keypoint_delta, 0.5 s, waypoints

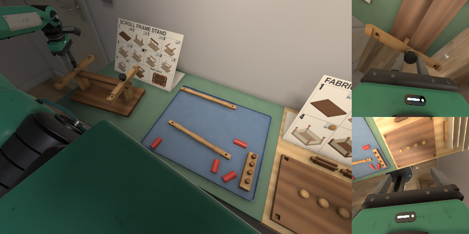R 501 262 62, 0 100 0, 80 0 -60, 110. L -509 464 681, -1 100 0, 3 0 -100, 34. Base. Head 37 53. Camera 650, 0 80 60, 100 0 0

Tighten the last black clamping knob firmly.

R500500500501500500501501500 L500500498482500548521500460 B500500500 E499500
